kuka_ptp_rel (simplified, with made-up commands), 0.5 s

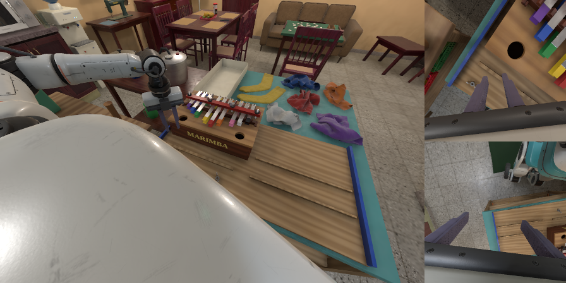R joints 5 136 27 104 -36 103 -150, 304 -319 496, 0 0 -100, 0 100 0, 128. L joints 93 95 -101 115 -94 82 84, 332 466 143, 1 0 -100, 89 -45 1, 34. Torso joints 380. Base. Head 42 52. Camera 126 50 583, 46 41 -78, 67 -74 0

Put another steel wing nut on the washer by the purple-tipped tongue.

R: PTP_REL {A1 -0.05, A2 0.04, A3 0.02, A4 -0.04, A5 0.01, A6 0.00, A7 -0.01}
L: PTP_REL {A1 0.46, A2 14.68, A3 -12.26, A4 10.34, A5 -9.28, A6 -8.30, A7 33.88}
